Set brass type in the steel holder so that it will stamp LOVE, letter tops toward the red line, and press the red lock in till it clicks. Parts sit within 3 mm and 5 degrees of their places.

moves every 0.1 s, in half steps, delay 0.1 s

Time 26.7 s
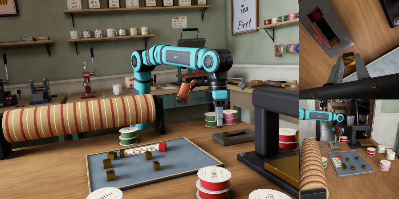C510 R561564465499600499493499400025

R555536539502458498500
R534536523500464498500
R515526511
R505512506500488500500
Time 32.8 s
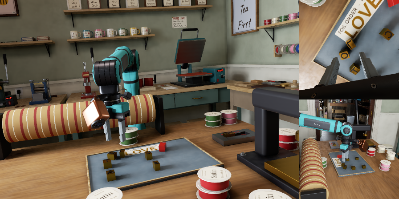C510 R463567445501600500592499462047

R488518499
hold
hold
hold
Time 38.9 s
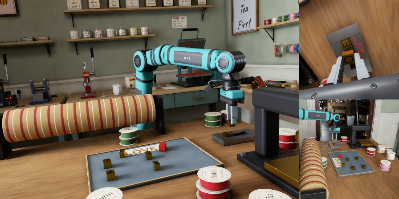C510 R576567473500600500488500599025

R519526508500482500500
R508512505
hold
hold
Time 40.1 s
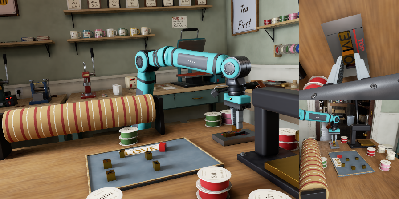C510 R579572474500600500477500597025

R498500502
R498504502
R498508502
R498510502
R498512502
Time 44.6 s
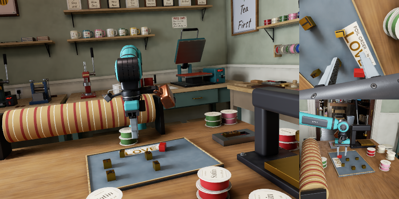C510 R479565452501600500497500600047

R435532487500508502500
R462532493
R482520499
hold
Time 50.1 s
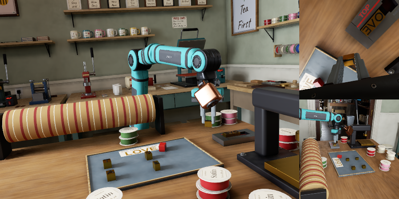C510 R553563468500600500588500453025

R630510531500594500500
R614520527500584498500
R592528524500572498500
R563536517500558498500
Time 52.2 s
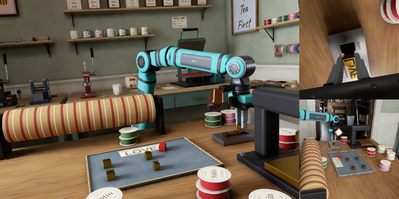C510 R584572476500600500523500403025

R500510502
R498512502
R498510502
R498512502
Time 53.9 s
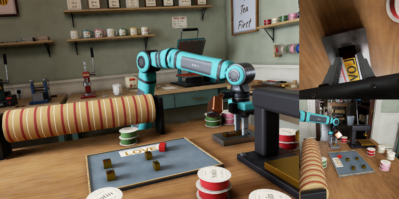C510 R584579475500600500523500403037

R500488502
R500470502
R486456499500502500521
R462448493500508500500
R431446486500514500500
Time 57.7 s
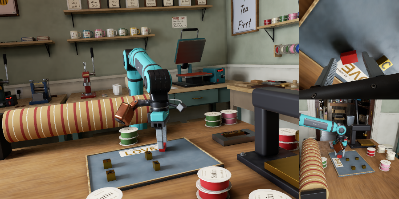C510 R505578457500600500476500403058

hold
hold
R500498502500500500460
R500498502500500500460
R500498502500500500460
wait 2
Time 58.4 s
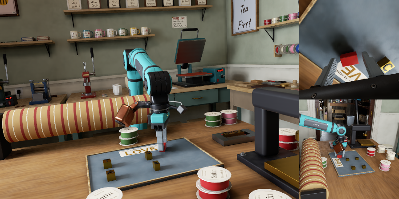C510 R505579457500600500476500403058

hold
R498496502500500500460
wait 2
R500488502
R500478502
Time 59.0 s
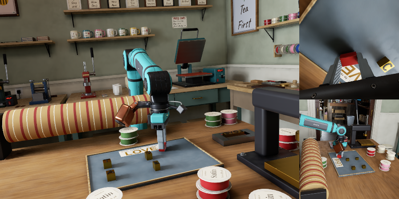C510 R505579457500600500476500403035

R500460502
R498452502
R498460502
hold
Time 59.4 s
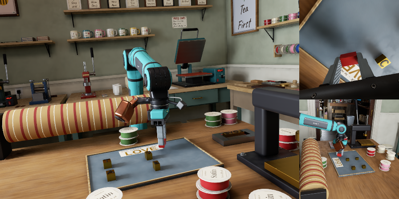C510 R505574457500600500476500403035

R500492502
R500496502
hold
hold
R519486508500494500500
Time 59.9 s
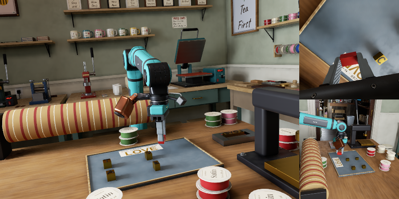C510 R505572457500600500476500403035

R545476512500488500500
R583462521500482500500
R610458527498482500500
R628462532500482498500
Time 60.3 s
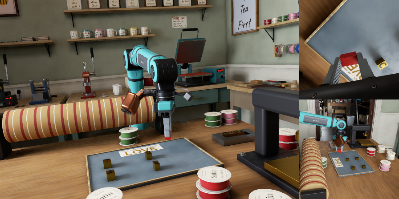C510 R513568459499600500483500401035

R636470535500482498500
R638480535500482498500
R640490535500482498500
R640494535500482498500
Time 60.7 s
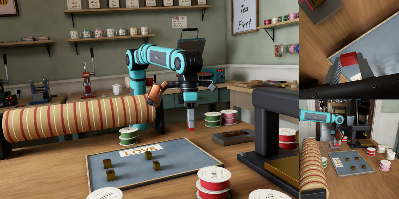C510 R536563464499600500493500400035

R640498535500482498500
R640500535500482498500
R640502535500482498500
R638506533500480498500
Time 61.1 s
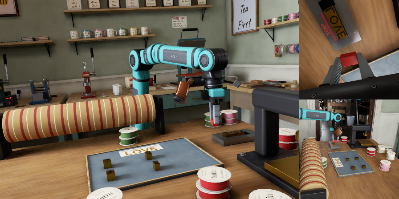C510 R559563470499600500504500400035

R632512533500480498500
R616520530500482498500
R596530526500482498500
R567536517500484498500
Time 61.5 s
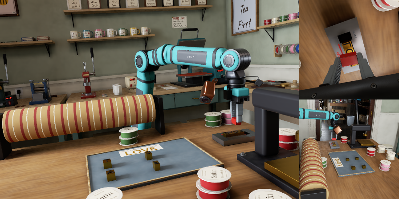C510 R581566475499600500515500401035

R541538511500486498500
R518528505
R506512502500496498500
hold
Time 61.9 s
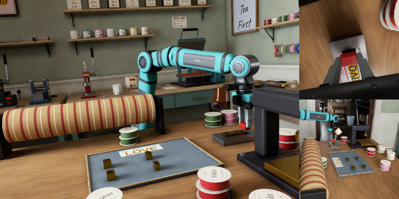C510 R588572476500600500522500402035

hold
hold
R498500502
R498504504
R498508504
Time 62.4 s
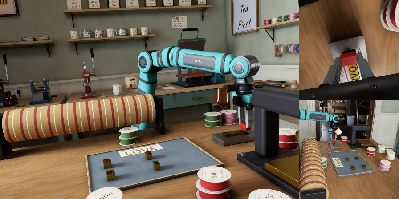C510 R589572476500600500523500403035

R498510502
R498512502
R498512502
R498512502
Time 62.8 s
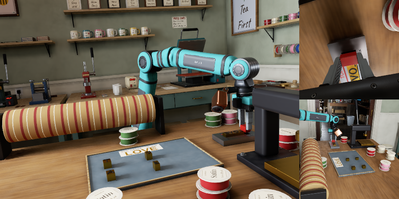C510 R588574476500600500522500403035

R498510502
R498512502
R498512502
R498512502
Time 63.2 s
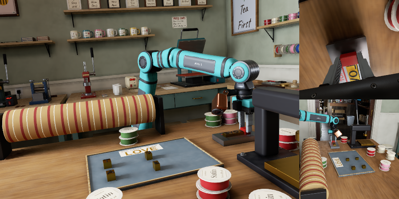C510 R588577476500600500522500403035

R500512502
R500512502
hold
hold
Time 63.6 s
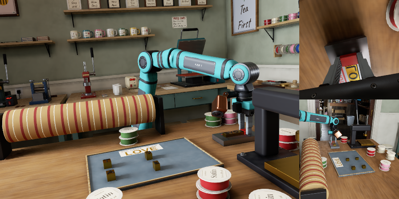C510 R588579476500600500522500403035

R500504502
R500498502
R500492502
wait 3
R498496502
R498496502500500500500
hold
hold
R498496502500500500514
R498496502500500500513
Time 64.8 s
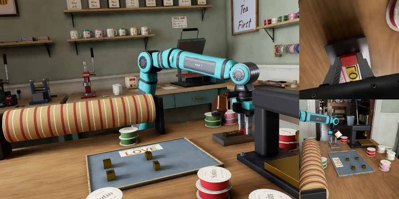C510 R588579476500600500523500403035

hold
hold
R500490502
R500472502
R500446504500500500522
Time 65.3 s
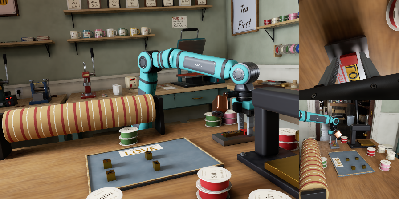C510 R588578476500600500523500403048

R500420504
R498400502
R498388502
R498388502
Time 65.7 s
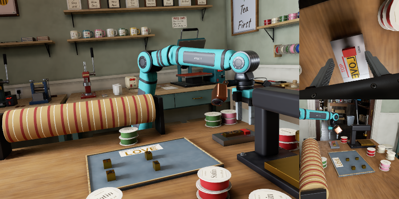C510 R588565476500600500522500403070

R498398502
R498422502
R498452502
hold
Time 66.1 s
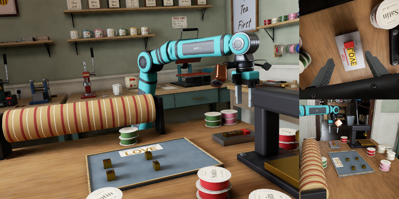C510 R588550476500600500522500403070

hold
hold
hold
hold
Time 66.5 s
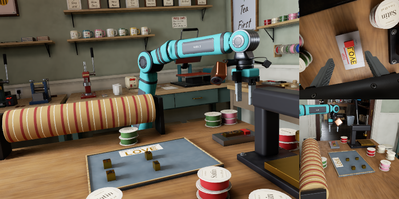C510 R588548476500600500523500403070

hold
hold
hold
hold
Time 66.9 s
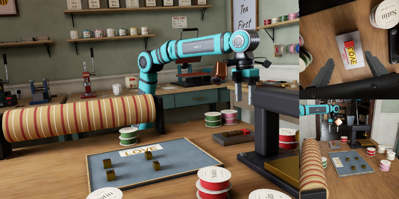C510 R588548476500600500523500403070

done
